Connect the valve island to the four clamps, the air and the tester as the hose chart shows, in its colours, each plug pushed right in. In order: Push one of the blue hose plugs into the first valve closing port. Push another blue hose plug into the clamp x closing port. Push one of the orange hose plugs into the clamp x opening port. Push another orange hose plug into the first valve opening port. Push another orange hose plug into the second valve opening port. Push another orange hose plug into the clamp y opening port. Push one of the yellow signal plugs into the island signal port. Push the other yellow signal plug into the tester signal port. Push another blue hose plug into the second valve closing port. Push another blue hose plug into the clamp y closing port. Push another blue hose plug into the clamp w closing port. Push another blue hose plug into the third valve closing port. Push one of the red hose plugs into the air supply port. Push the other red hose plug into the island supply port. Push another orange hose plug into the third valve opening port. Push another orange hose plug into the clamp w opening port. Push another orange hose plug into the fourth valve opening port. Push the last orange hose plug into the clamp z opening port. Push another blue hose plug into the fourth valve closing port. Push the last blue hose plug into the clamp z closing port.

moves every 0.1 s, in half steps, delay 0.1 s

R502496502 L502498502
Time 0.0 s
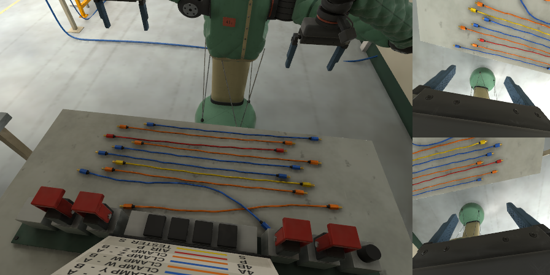C554 R441588420500600500401500510110e384536534 L577600390500600500401500510110e680600438

B503497498
B509491493
B516484488
R492504499 B520479485
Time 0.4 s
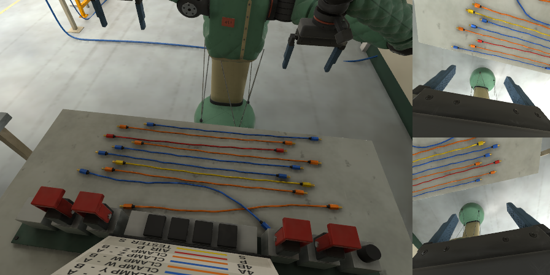C554 R438587420500600500401500512110e382536534 L573600387499600500401499512110e676600435

B520480485
B515486489
B506493494
hold
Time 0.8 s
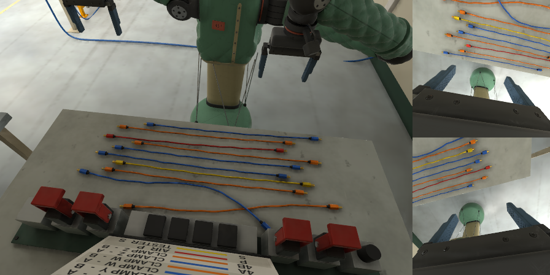C554 R421589416501600501401501515110e372536534 L555601378501600501401501515110e662600423

R517486511
hold
hold
hold
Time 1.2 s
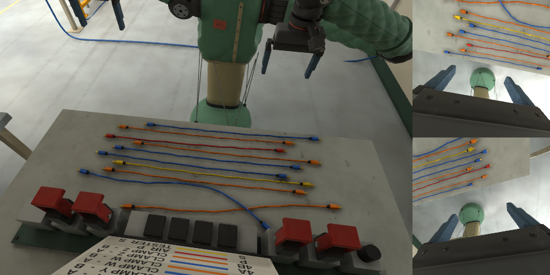C554 R424587419500600500401500515110e372535535 L558600381499600500401500515110e662600423

hold
hold
hold
L505496505
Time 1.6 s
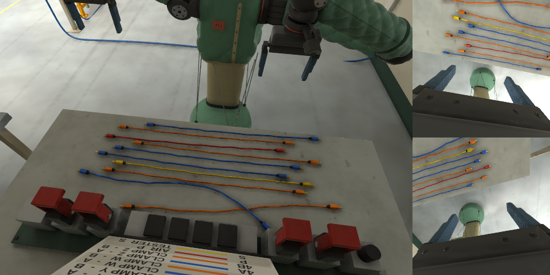C554 R422588417500600500401500516110e371536535 L555600379500600500401500516110e661600422

hold
R500490500e504490483 L500490500e492494493
R500472500e504472483 L500472500e493478495
R501454504e505458485 L501454504e493464495
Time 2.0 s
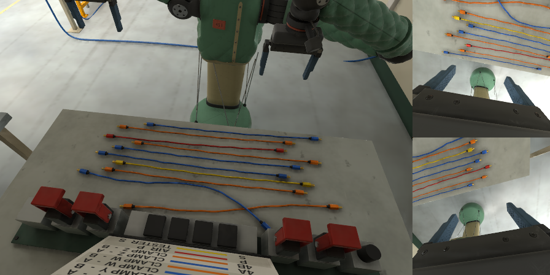C554 R422586417500600500401500515110e371535534 L556599379500600500401500516110e661599423

R503446505e507454484 L503446505e493460495
R503446505e506456482 L505448503e491460494
R502452502e506456480 L502454502e491462494
R502456500e506456480 L502456500e492462493
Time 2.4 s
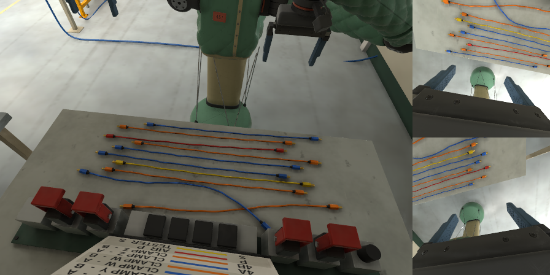C554 R422575418500600500401500515110e372526535 L556588380500600500401500516110e661589422

R502458500e504456483 L502458500e493464495
R503466503e503460483 L502468502e497470497
Re503476483 Le497484497
R503494503 L503494503
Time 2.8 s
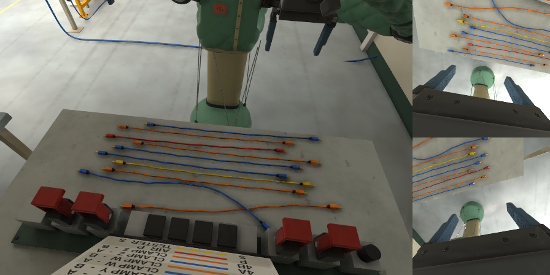C554 R422568418500600500401500515110e372517535 L556581379500600500401500516110e661580422

hold
hold
hold
R498504509498502500500 L502500502e498500498
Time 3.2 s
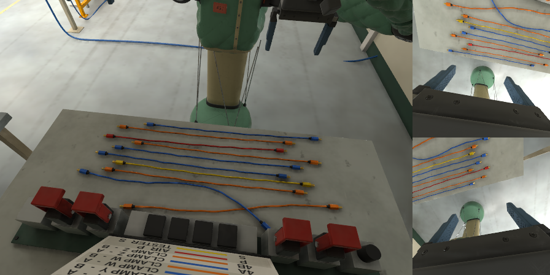C554 R422568418500600500401500515110e371516535 L556580379500600500401500516110e661579423

R494516518498506500500 L502502500498498500500e500492502
R484536530496510501500 L501508496498496500500e500492502
R476554540496514501500 L502514489498494500500e500492502
R467570548494520501500 L501518484496494501500e503484505
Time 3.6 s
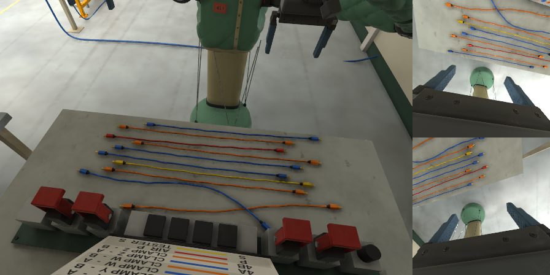C554 R420573421500600498402500520110e368519538 L556582379500600500401500514110e662577424

R462578553494522501500 L500522482494494501500e506478509
R461582557494522501500 L503524483494492501500e504476509
R463582557495522503500 L504522483496492501500e502478508
R465578555493522504500 L504520481496492501500e496494499
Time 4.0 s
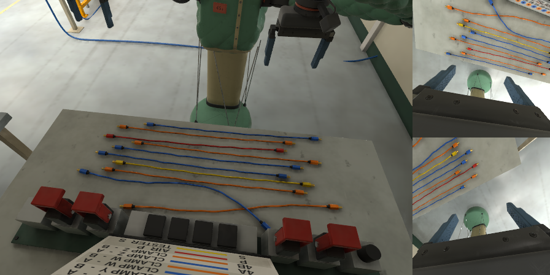C554 R411593433498600494407501537110e359531550 L556588374500600496400500508110e665572427

R465582557493524504500 L504524481496492501500e495504495
R465582557495524505500 L502524481494492501500e492512491
R463580557495522505500 L504522481494492499500
R468568550495518503500 L503520485496494501500
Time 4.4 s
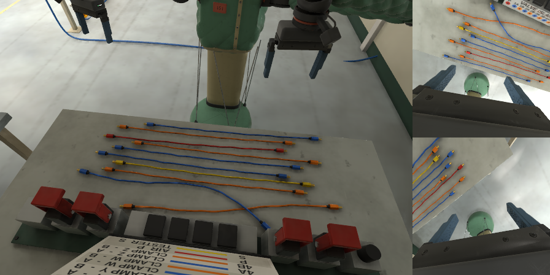C554 R403612445494599489415500553110e349549562 L556594369500600493400500502110e666572427

R472558543497516503500 L501516487496496501500
R476554542499516504500 L504514489496496501500
R479546537499514504500e493540524 L504512489498496500500
R482538530497512503500e509480531 L504510491498496500500
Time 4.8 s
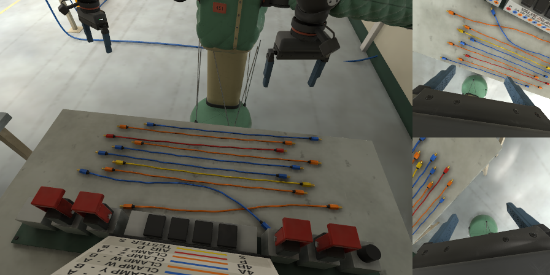C554 R397624453491599487421500562110e342573571 L556597366500600490400500498110e666574427

R482536530497512503500e519446531 L505510493498496500500
R481540535499512504500e516454527 L507510492498496500500
R474556542497516505500e516464529 L503516487496494499500
R466572550495520505500 L501522484496492499500
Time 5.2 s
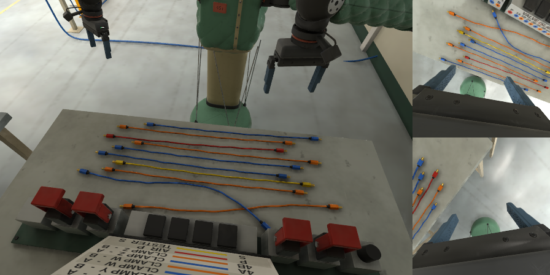C554 R392635461487598486429500570110e346564580 L557600363500599489400500495110e666575426

R461580555495522505500 L499524484496492499500
R464580551495522505494 L502524481494492499500
R471568529495522507500 L503530475494492499500
R481552498497522507486 L506536470494490499494
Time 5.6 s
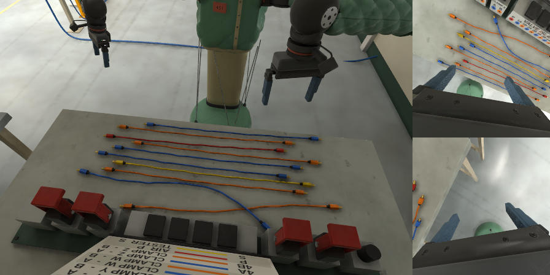C554 R384653471481597485441501581104e351554589 L556606359502599485401500488110e665577425

R490536461497524507500 L505546464492486500500
R499522437497522507485 L502548461492484500489
R503512436497518505500 L503540467494488499500
R504504450497512505500 L504528479494492499500
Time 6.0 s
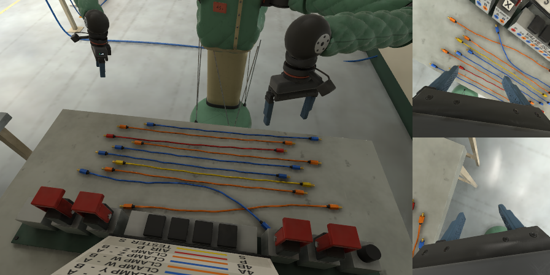C554 R382661461474596488456500590076e344569579 L556617350505598481402500478099e663581423

R505498458497510505500e473638452 L505522487494492499500
R506498462499510504500 L505522485494492499500
R503502458499512504485 L502524481496492499495e481506488
R502506453499512504500e502698434 L501528477496492499500
